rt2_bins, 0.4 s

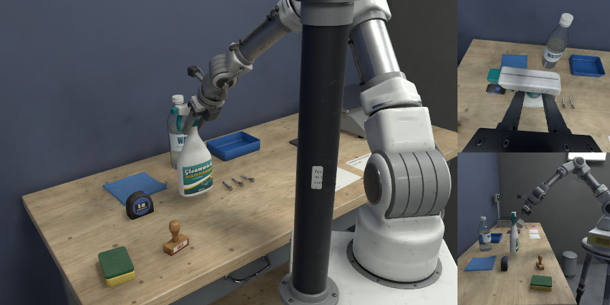R 471 450 230, 45 46 -77, 71 -71 -1, 33. Camera -586 169 654, 90 15 -42, 16 -99 -3

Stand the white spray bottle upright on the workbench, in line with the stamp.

0 122 63 128 128 128 128 255
